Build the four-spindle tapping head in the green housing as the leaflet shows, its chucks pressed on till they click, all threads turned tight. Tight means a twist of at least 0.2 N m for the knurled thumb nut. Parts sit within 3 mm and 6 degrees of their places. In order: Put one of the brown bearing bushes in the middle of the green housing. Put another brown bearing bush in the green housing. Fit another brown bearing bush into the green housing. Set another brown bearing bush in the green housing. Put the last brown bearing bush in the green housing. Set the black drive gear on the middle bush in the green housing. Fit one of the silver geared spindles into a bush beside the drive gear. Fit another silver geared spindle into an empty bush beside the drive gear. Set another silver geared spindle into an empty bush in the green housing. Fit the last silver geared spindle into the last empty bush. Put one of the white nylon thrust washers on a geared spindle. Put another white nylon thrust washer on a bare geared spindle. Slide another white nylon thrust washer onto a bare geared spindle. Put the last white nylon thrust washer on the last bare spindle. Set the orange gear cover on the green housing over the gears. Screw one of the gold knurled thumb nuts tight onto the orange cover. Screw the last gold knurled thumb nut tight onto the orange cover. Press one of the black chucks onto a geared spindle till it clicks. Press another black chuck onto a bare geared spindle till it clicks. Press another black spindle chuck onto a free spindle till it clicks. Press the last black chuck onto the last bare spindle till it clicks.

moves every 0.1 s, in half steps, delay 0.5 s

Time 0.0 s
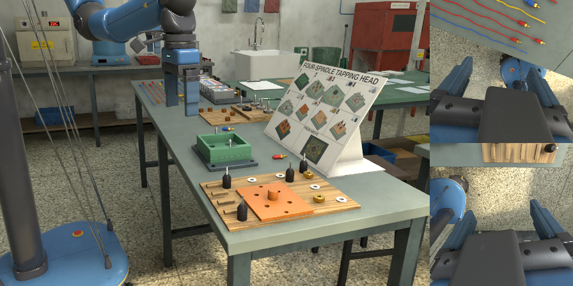C519 R481551442500600500548500412094e422505494 L424544712500600500548500412094e369504657

hold
B501499498
B505496494
B510492488
B514488481
B518484475
B522480470
B526477466
B528474462
B530472459
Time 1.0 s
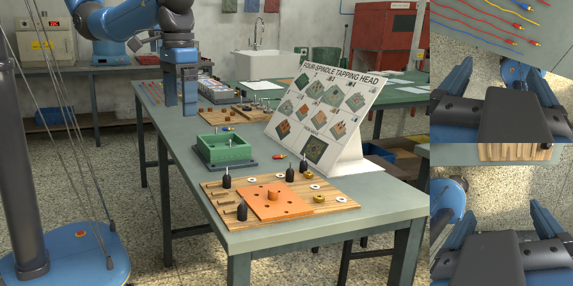C519 R481550437500600500545500411094e424505490 L433544708500600500545500411094e377504655

B532471456
B534470454
B534469453
B534468452
B534468453
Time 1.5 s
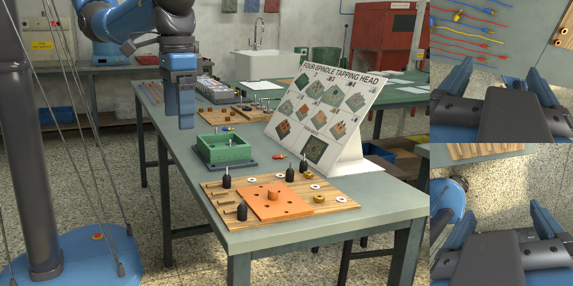C519 R482551414500600500533500405094e432505474 L471544689500600500532500405094e407504644

B533470455
B531472457
B529474460
B526476464
B523479469
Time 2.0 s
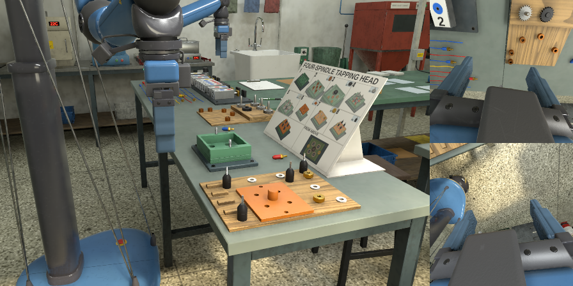C519 R477551384500600500515500401094e439505453 L516545656500600500515500401094e445504624

B519483474
B515487479
B511491485
B507494491
hold
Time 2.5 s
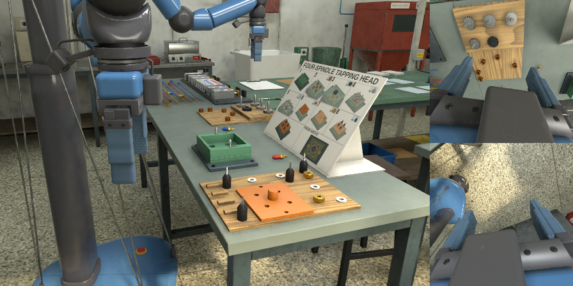C519 R469551360500600500500500400094e441505434 L547545624500600500500500400094e472504602

hold
hold
hold
hold
hold
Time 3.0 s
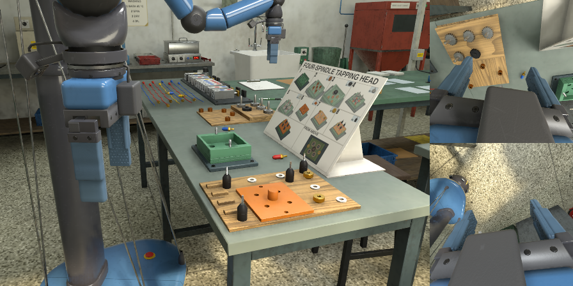C519 R466551352500600500495500400094e442505427 L557544612500600500495500400094e481504594

R502504499 L502502499
R500512500e500512500 L500512500e500512500
R498526501e500530500 L498528501e500530500
R498540501e500542500 L498542501e500542500
R500550500e498544501 L500550500e499544498
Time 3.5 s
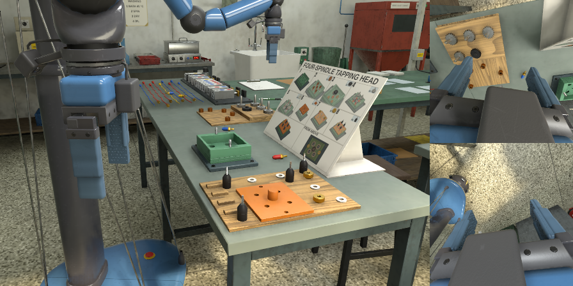C519 R466551352500600500496500400094e442505428 L556544613500600500495500400094e481504595

R500550500e498542501 L500550500e497542500
R500542500e500540500 L500542500e500540500
R500540500e500540500 L500538500e500540500
R500534500e500540500 L500532500e502540499
R500520500e500534497 L500520500e503534500
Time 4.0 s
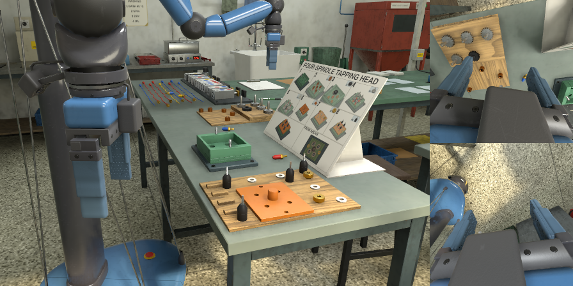C519 R466560352500600500496500400094e442513428 L556553613500600500495500400094e481512594

hold
hold
hold
hold
hold
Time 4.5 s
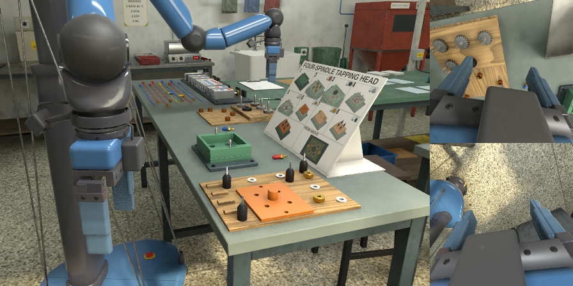C519 R466570352500600500496500400094e442524428 L556563613500600500495500400094e481523594

L485510507500496500460
L470522513500492500460
L450538521500486500460
L434550528500482500460
L427554533500480500462
L424554533500480500500
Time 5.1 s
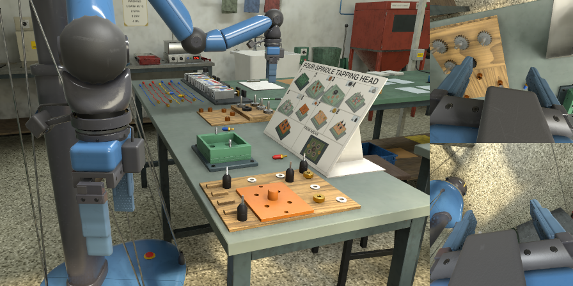C519 R466570352500600500496500400094e442524427 L556563613500600500496500400094e480524594

L426556532500480500500
L428556531500480500500
L432554530500482500500
L436552529501484502500
L453542521501488502500
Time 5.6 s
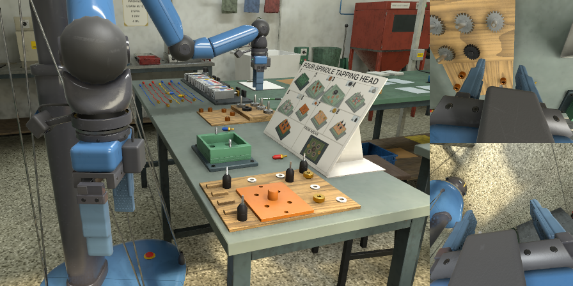C519 R466570352500600500496500400094e442524427 L540575620500600500511500401054e464532594

L471532512500492500500
L486526505
R500500500 L497524502
L500514500
hold
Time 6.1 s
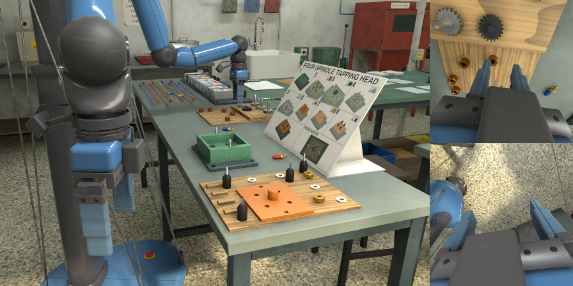C519 R466570352500600500496500400094e442524427 L522590628500600500528500404036e450536592

hold
hold
hold
L501514502
L502526503500498500500
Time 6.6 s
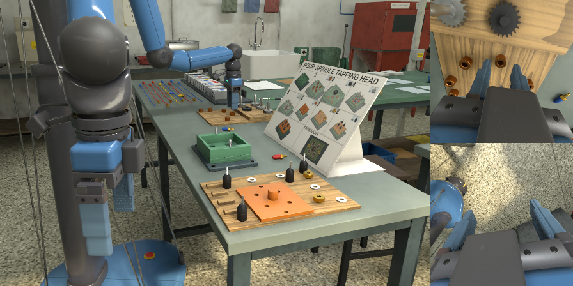C519 R466570352500600500496500400094e442524427 L519596629500600500530500405036e449537592

L500528503
L498522501
L500514500
L500504500
hold
L500498500502500499464
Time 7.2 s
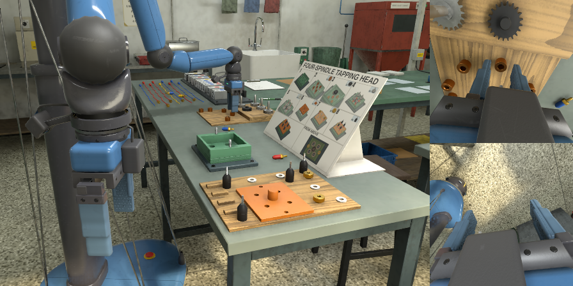C519 R466570352500600500496500400094e442524427 L519600629500600500531500405036e449536592

hold
hold
hold
hold
hold
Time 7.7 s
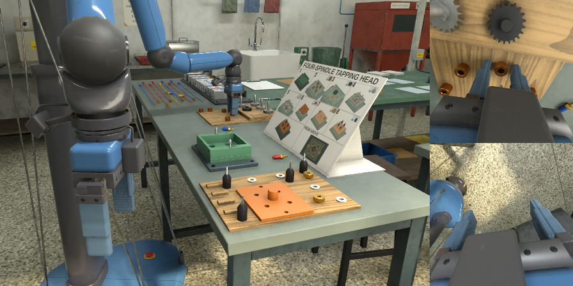C519 R466570352500600500496500400094e442524427 L519602629500600500531500405036e449536592

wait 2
L500484487
L502468470
L506464440
L509468410
L509478394
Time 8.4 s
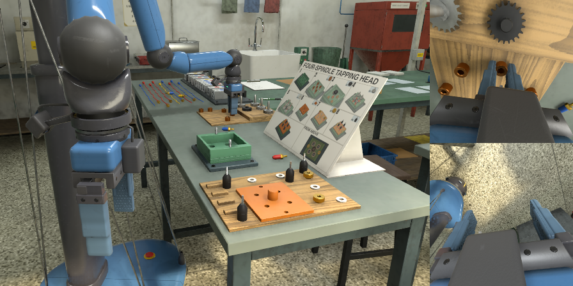C519 R466570352500600500496500400094e442524427 L519602629500600500531500405020e449537592

L511486393
L508490393
L505490392
L503490392
L501488390
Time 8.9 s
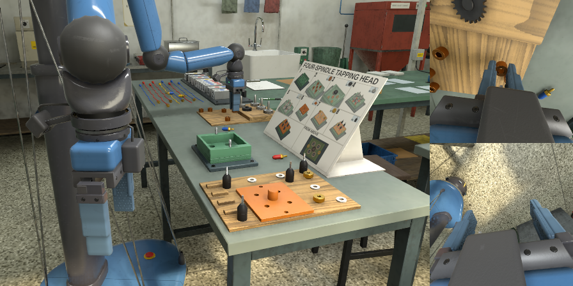C519 R466570352500600500496500400094e442524428 L521594611500600501531501405020e445538587

L499488390
L494490391
L490490392
L488488393
L483488392
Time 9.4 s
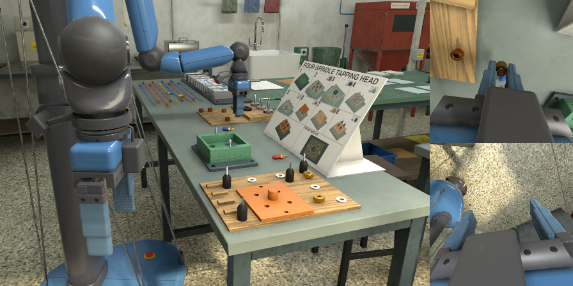C519 R466570352500600500496500400094e442524428 L522591584500600501531501405020e443538583

L478490393
L474490394
L469490395
L468490396
L469492398
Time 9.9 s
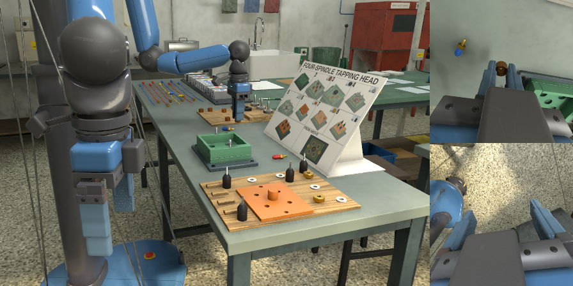C519 R466570352500600500496500400094e442524428 L519588552500600501531501405020e444538578

L470502402
L474512414
L483528445
L492542473
L497542492
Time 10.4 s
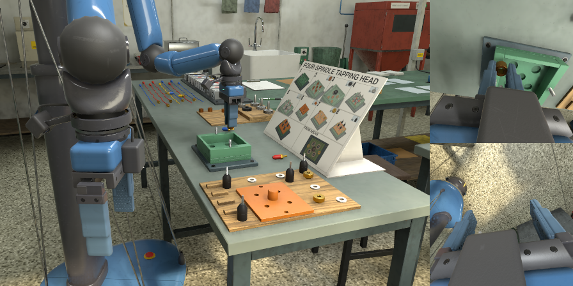C519 R466570352500600500496500400094e442524428 L511585524500600501531501405020e447536571

L500532500
L501518502
hold
hold
hold
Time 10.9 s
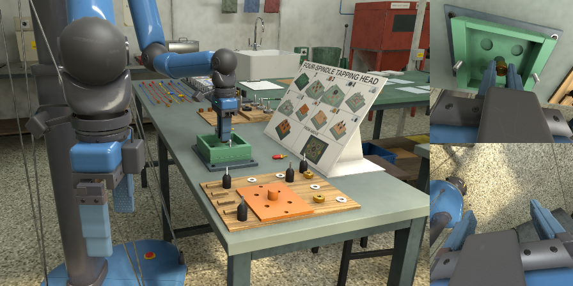C519 R466570352500600500496500400094e442524428 L507593510500600501531501405020e449535565

L497502502
L495504506
L496504505499502498500
L498504501
L498502501500500500500
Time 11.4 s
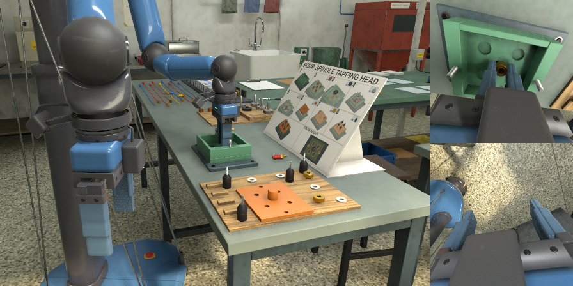C519 R466570352500600500496500400094e442524428 L507596510500600501531500405020e449535566

L497502502
L498502501
hold
hold
L500500500
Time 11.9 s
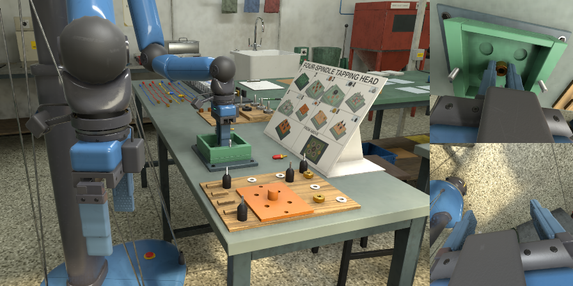C519 R466570352500600500496500400094e442524427 L506597511501600500530500405020e448536566

hold
hold
L500504500
L500510500500500500510
L500508500500500500508
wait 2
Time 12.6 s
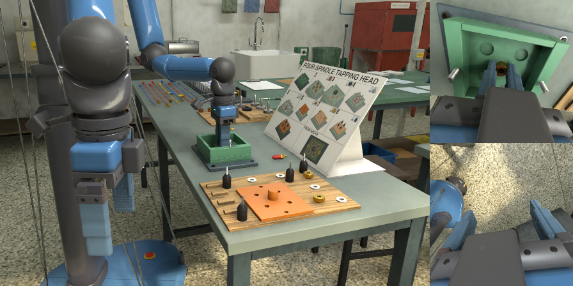C519 R466570352500600500496500400094e442524427 L506597511501600500530500405020e448536567

hold
hold
hold
hold
L501480502
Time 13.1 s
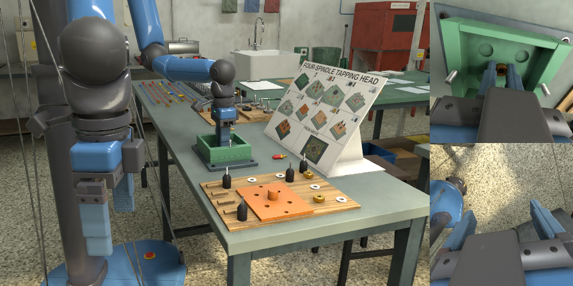C519 R466570352500600500496500400094e442524428 L506599511501600500530500405029e448536566

L505460504500500500508
L522456516
L539464531
L543478550
L540492568
L527498588
L512500601
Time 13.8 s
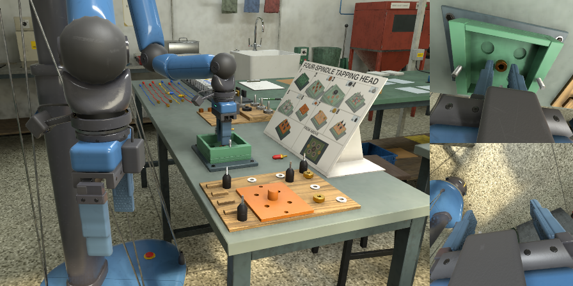C519 R466570352500600500496500400094e442524427 L508592513501600500530500405028e449536567

L505500608
L500498608
L497498608
L495500608
L493500606
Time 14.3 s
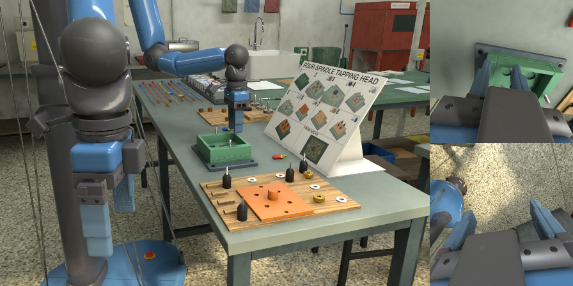C519 R466570352500600500496500400094e442524427 L517589533500600500530500405036e448537573

L492500607
L492500607
L492500607
L492498607501500502500
L492500607
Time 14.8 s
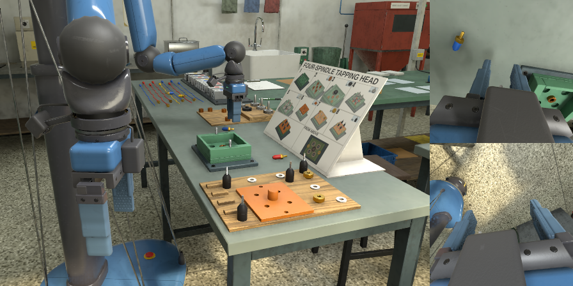C519 R466570352500600500496500400094e442524427 L516589562501600499530499405036e438538581

L495504605
L494508598
L496516571
L499524544
L500530520
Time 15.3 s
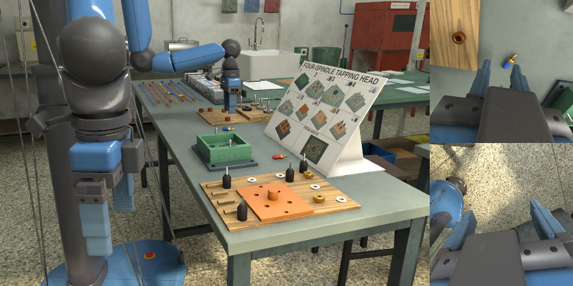C519 R466570352500600500496500400094e442524427 L514589592500600499530499405036e435539583

L501530504
L500518500
hold
hold
hold
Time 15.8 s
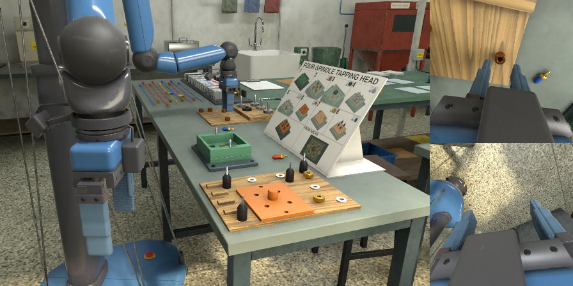C519 R466570352500600500496500400094e442524427 L513594608500600499530499405036e437538584

hold
L502512499
L502522499
L500524500
L500520500
hold
L500502500
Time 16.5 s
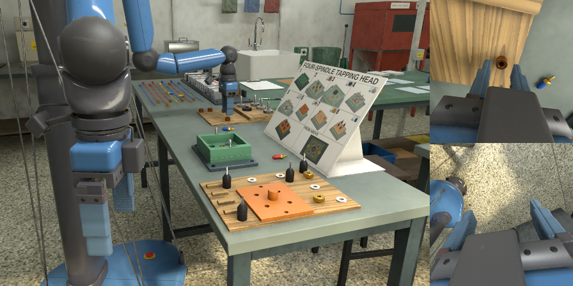C519 R466570352500600500496500400094e442524428 L513597608500600500530500405036e437538584

L500500500500500500464
hold
hold
hold
hold
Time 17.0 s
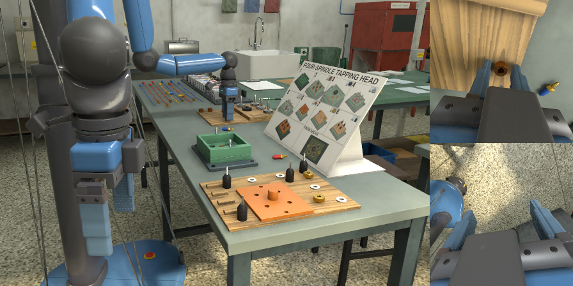C519 R466570352500600500496500400094e442524427 L513602608500600500530500405036e437538584

hold
hold
hold
L499488483
L498476458
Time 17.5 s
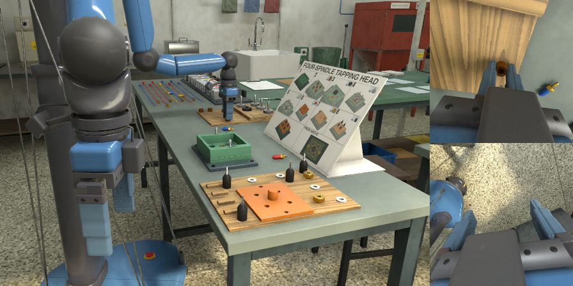C519 R466570352500600500496500400094e442524427 L513602608500600500530500405020e437538584

L498472428
L497474404
L495478392
L497480391
L497482391
L497482391
L499482390
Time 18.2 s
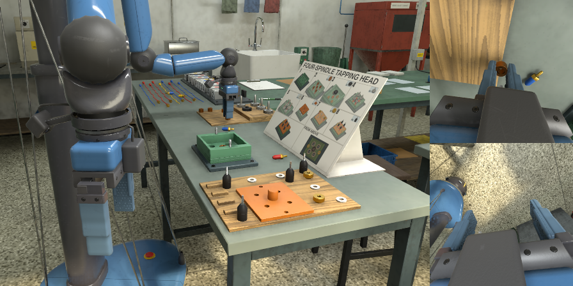C519 R466570352500600500496500400094e442524428 L513597594500600500530501405020e434539583

L499482390
L499482390
L497482388
L497482388
L497484391
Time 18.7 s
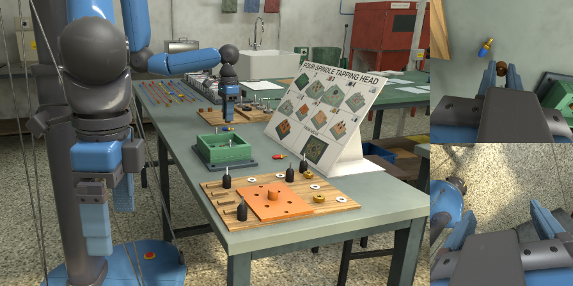C519 R466570352500600500496500400094e442524428 L512591564500600501530501405020e434539582

L498492398
L499504410
L499524440
L501542472
L501542492
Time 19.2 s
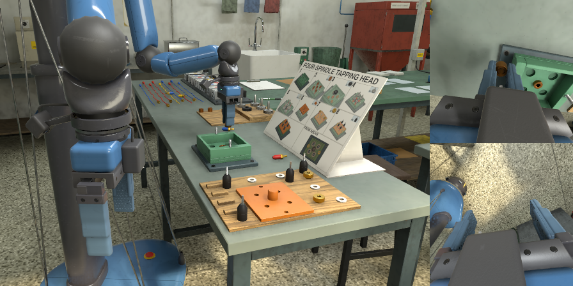C519 R466570352500600500496500400094e442524428 L511587534500600501530501405020e443538575

L500532497
L500516500
hold
L498500501
hold
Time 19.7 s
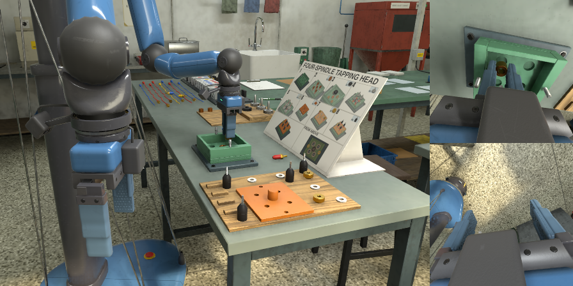C519 R466570352500600500496500400094e442524428 L511594520500600500530500405020e448536569

L500500500
hold
L500500500
L500502500
L500504500
